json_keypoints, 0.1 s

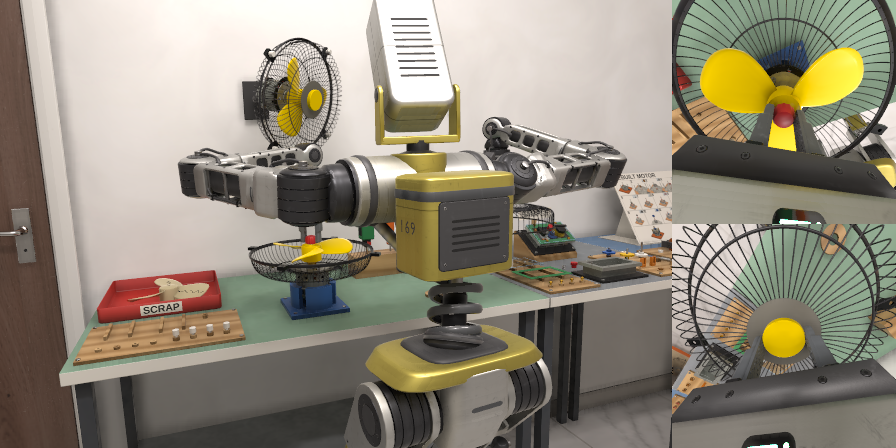R 327 -434 238, 0 0 -100, 65 76 0, 54. L 410 87 186, 0 0 -100, -64 -77 0, 29. Base. Camera -711 476 407, 91 -37 -16, -38 -92 -4
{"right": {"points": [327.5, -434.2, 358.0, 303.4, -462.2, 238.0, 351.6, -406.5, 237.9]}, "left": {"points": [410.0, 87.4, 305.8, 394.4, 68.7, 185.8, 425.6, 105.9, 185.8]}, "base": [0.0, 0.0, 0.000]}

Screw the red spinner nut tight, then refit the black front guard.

{"right": {"points": [327.0, -434.3, 358.0, 306.1, -458.5, 238.1, 347.9, -410.2, 238.0]}, "left": {"points": [409.3, 87.1, 307.1, 382.7, 69.8, 187.1, 435.9, 104.4, 187.1]}}
